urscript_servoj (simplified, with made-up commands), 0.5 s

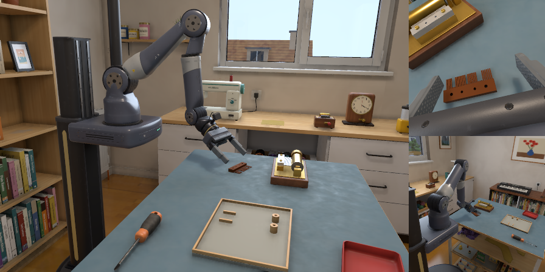R joints -9 60 114 -150 50 -3, 536 -9 60, 78 -26 -57, -33 -95 -1, 110. Torso joints 580. Base. Camera 779 -1085 422, -31 92 -26, 95 32 2
servoj([-0.1626, 1.0422, 1.9936, -2.6144, 0.8778, -0.0544])
rq_move(1)
set_torso([0.580])
set_base([0.000, 0.000, 0.0000])

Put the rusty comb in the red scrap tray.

servoj([-0.2432, 1.1155, 1.9305, -2.5326, 0.8906, -0.0564])
set_base([0.000, 0.000, 0.0001])
